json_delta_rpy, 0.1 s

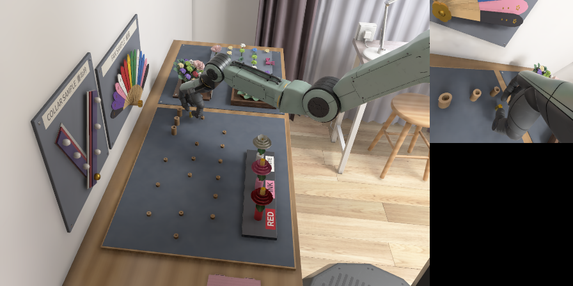R 823 -84 26, 0 1 -100, 92 -39 0, 9, tips 22 37 129, 24 76 130, 8 52 90, -13 49 80. Base. Camera 204 868 809, 37 -68 -63, -86 -50 4

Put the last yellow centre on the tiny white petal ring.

{"arm": {"position": {"x": -0.2, "y": 0.4, "z": -2.5}}}
